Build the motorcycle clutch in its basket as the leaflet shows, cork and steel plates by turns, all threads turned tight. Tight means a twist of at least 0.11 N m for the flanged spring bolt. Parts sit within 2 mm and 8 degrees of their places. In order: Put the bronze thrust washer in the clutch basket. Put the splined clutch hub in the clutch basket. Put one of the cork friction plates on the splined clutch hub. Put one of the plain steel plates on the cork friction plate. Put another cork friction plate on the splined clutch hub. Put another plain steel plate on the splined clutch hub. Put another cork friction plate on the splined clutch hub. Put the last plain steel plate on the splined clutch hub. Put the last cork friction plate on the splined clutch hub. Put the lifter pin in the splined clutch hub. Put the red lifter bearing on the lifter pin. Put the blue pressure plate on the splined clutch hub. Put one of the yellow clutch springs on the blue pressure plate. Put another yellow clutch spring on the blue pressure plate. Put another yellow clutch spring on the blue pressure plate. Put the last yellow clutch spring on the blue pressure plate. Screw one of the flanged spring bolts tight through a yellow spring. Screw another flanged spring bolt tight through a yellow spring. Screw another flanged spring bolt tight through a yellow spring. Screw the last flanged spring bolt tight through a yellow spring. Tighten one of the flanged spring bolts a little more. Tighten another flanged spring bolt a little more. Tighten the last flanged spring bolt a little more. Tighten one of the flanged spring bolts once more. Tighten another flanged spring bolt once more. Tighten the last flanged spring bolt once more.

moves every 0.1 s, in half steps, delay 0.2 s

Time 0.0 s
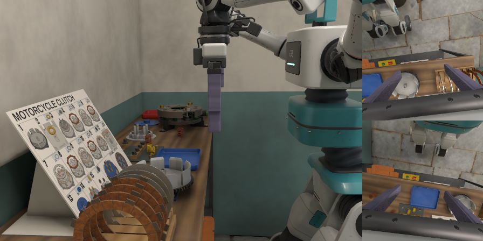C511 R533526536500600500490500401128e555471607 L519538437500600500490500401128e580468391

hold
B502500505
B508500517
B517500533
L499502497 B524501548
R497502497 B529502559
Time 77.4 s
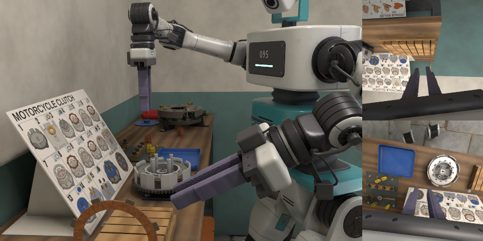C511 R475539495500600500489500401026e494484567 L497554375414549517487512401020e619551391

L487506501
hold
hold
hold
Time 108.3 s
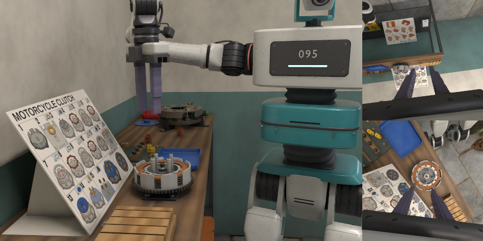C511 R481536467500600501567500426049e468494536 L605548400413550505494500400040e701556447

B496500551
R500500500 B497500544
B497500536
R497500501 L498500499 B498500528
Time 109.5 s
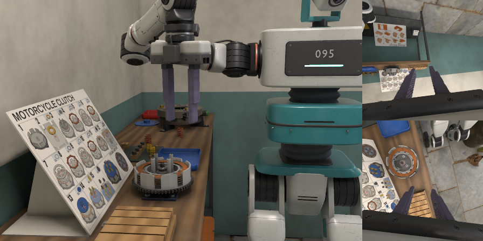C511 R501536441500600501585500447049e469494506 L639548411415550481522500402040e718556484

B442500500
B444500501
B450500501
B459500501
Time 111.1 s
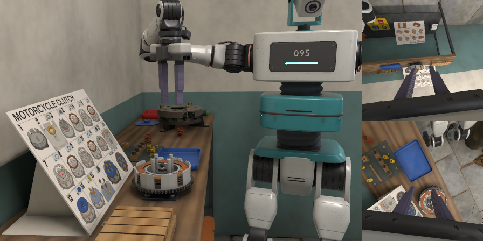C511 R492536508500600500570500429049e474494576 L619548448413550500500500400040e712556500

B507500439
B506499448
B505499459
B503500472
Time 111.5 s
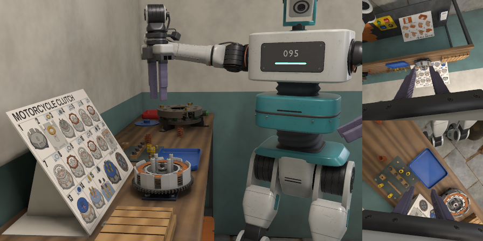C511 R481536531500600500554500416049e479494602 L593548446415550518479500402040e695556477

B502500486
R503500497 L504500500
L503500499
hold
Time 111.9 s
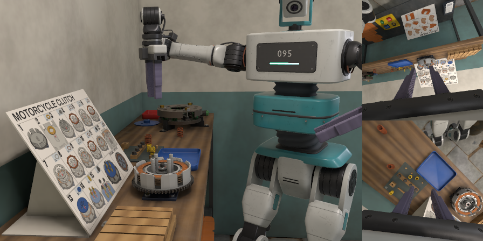C511 R478536542500600500546500411049e482494613 L581548447417550526470500405040e686556468

hold
hold
R498502516500502500500
R494504536500508500500
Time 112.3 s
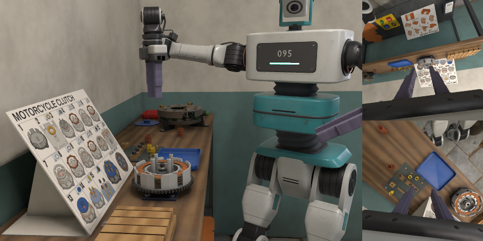C511 R478536542500600500546500411049e482494612 L582548447417550526470500405040e686556469

R489510565500524500500
R484514591500540500500
R484518608500552500500
R482520616500560500500
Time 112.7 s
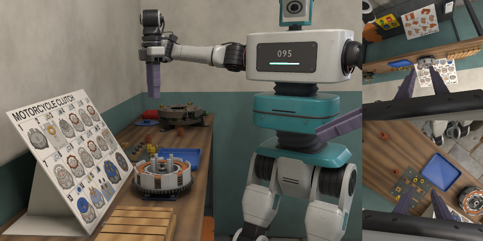C511 R476538552500600500534500406049e484497620 L582548447417550526470500405040e686556469

R481520620500558500500
R481520620502552501500
R482520618503548499500
R482522618501546498500e575510564
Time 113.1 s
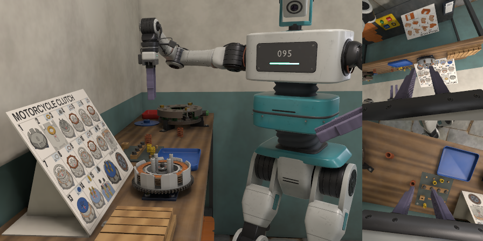C511 R472542579500600499491499400049e497504640 L582548447417550526470500405040e686556469

R482522618500542500500e584486563
R482520618502538501500e585462552 Le502500501
R481518613502538501500e575450538
R481518609502538501500e570446529
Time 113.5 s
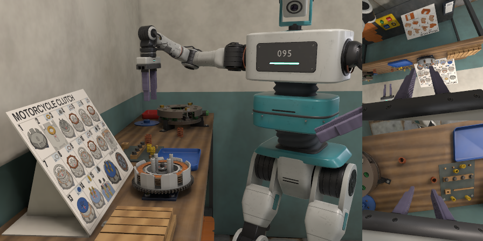C511 R468547605501600499458499409049e514506655 L582548447417550526470500405040e686556469

R482518607502536501500e557456519
R482518607502536501500
R480522611502538501500
R480524617502540501500
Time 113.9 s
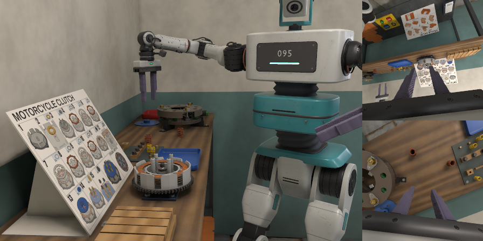C511 R464551630501600500434500425049e530496662 L582548447417550526470500405040e686556469

R481524620502542501500
R480526617501544503500
R481528615502550501500e490512498
R481530615502554501500e478516495
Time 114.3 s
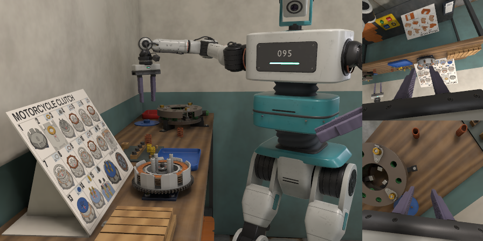C511 R460556656501600500413500450049e534494663 L582548447417550526470500405040e686556469

R480534613502560501500e467514491
R480538606502564501500e454514485
R484540586502556501500e455520484
R487544564502542501500
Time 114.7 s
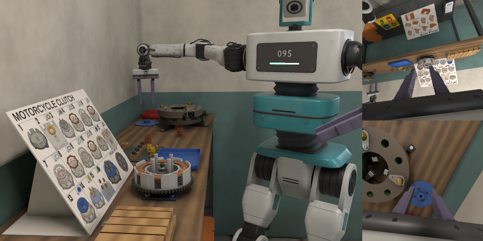C511 R456563682501600499400500492049e530497662 L582548447417550526470500405040e686556469

R490550535502524501500
R494556510502508501500
R496546498502502501500
R499532497
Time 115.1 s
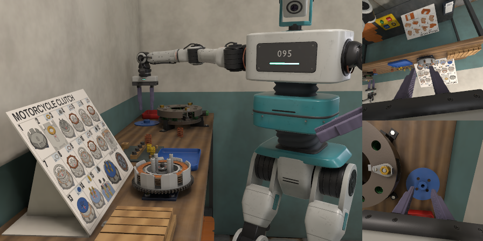C511 R454574694500600499402501519049e520502659 L582548447417550526470500405040e686556469

R498516499
hold
hold
hold
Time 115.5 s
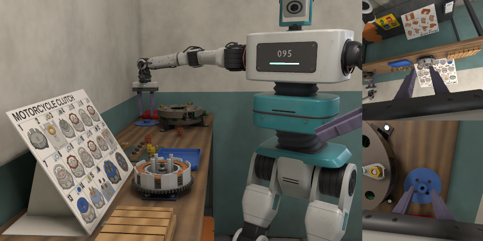C511 R454580694500600500402500519049e520505658 L582548447417550526470500405040e686556469

R501510498
R503522499
R502532501
R500536500
R498530499
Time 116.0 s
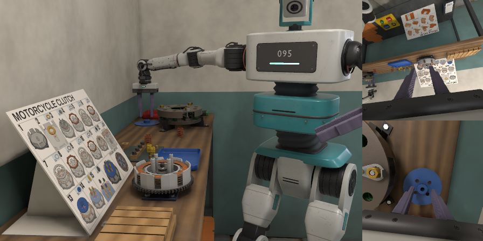C511 R454582694500600500402500519049e520505659 L582548447417550526470500405040e686556469

R501520498
R500510500
hold
R500500500
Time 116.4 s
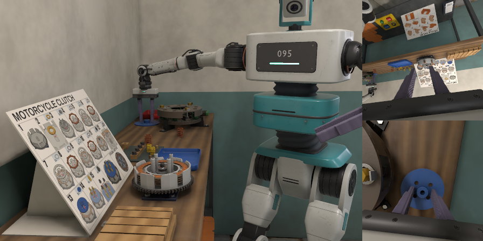C511 R454589694500600500402500519049e519508658 L582548447417550526470500405040e686556469

R502500501500498500460
R502500501500498500460
R500500500500500500460
hold
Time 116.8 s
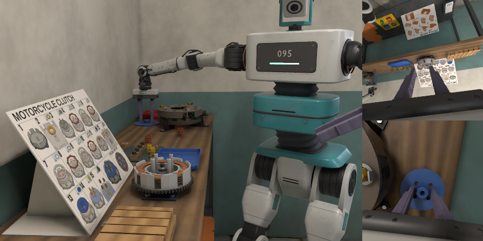C511 R454589694500600500402500519049e519508658 L582548447417550526470500405040e686556469

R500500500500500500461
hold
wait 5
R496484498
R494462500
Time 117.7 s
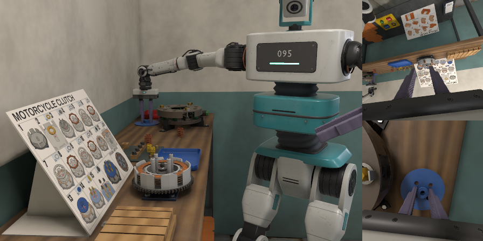C511 R454589694500600500402500518033e519508658 L582548447417550526470500405040e686556469

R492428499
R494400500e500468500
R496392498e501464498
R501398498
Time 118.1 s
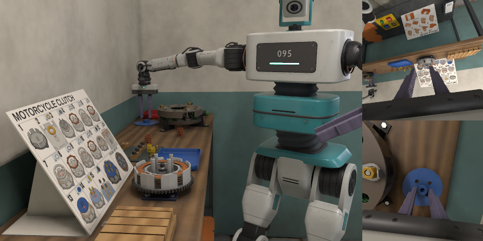C511 R454583694500600500402500518034e519504658 L582548447417550526470500405040e686556469

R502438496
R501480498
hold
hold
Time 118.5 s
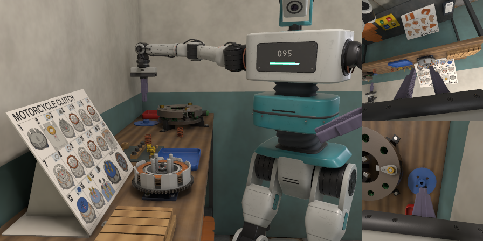C511 R453560693500600500402500518000e519497658 L582548447417550526470500405040e686556469

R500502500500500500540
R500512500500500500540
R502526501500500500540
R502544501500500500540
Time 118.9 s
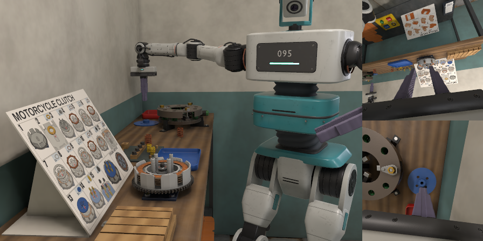C511 R453560693500600500402500518000e519497657 L582548447417550526470500405040e686556469

R504558502500502500540
R502562501500502500522
R501558503
R502542501
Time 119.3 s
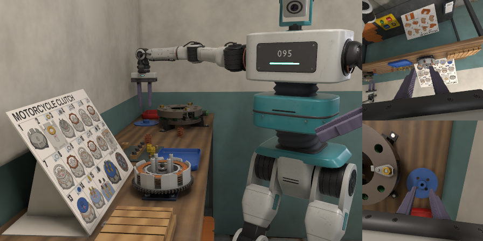C511 R453569693500600500402500519046e520500658 L582548447417550526470500405040e686556469

R502526501
R502512501
hold
hold
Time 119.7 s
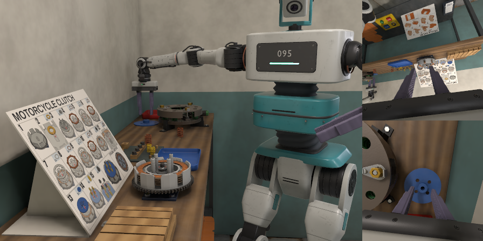C511 R454579694500600500402500519049e520504658 L582548447417550526470500405040e686556469

R500510500
R499522502500498500500
R499532502500496500500
R500536500
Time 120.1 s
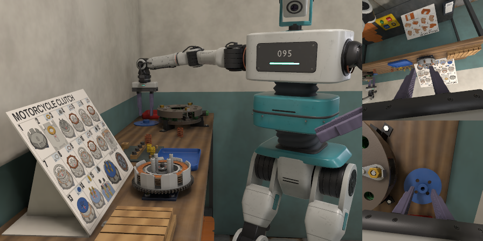C511 R454580694500600500402500519049e519504658 L582548447417550526470500405040e686556469

R500530500
R500520500
R500510500
hold
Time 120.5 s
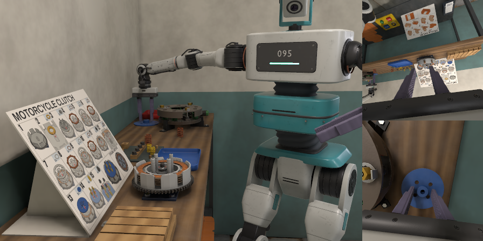C511 R454588694500600500402500517049e518507657 L582548447417550526470500405040e686556469

hold
R500500500500498500460
R500500500500498500460
R500500500500500500460
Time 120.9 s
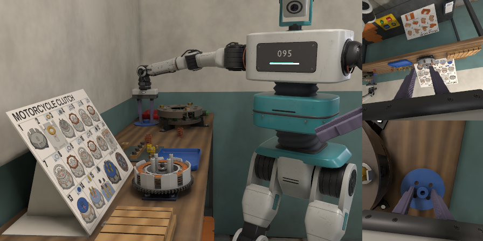C511 R454589694500600500401500517049e518508657 L582548447417550526470500405040e686556469

hold
hold
R500500500500500500467
hold
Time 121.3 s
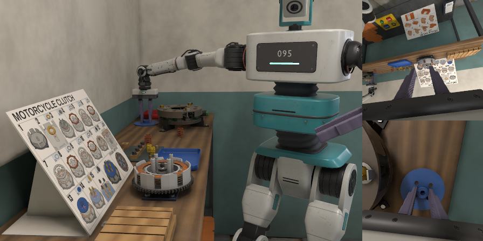C511 R454589694500600500401500517033e518508657 L582548447417550526470500405040e686556469

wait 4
R500486500
R500470500
R500446500e507482505
R500426500e509480504
R500418500e507470503 Le500498500
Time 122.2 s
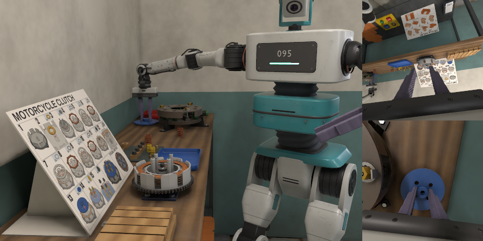C511 R454586694500600500401500517033e519506658 L582548447417550526470500405040e686556469

R500418500
R498420499
R498428499
R498448499
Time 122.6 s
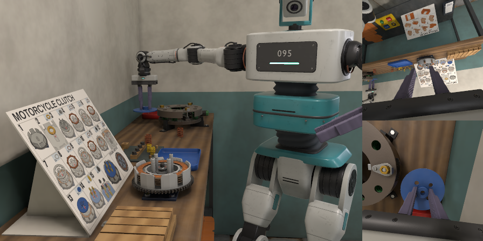C511 R454571694500600500401500517033e520500658 L582548447417550526470500405040e686556469

R500468500
R500484500
hold
R500500500
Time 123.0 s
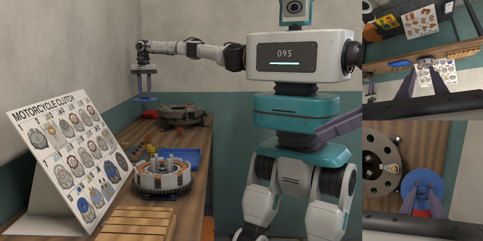C511 R453556694500600500401500517033e519495657 L582548447417550526470500405040e686556469

hold
R501496498
R501486492
R504474480
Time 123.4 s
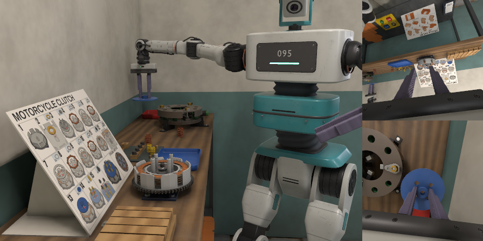C511 R453556694500600500401500517033e519495657 L582548447417550526470500405040e686556469

R509470445
R515474411e555492523
R518480388497498501500
R519486380
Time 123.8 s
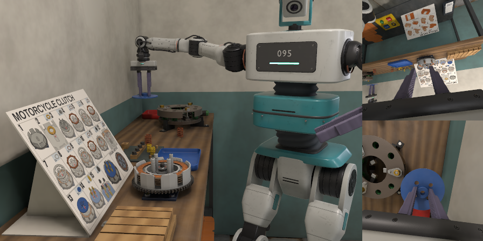C511 R454552688500600501401500517033e523492659 L582548447417550526470500405040e686556469

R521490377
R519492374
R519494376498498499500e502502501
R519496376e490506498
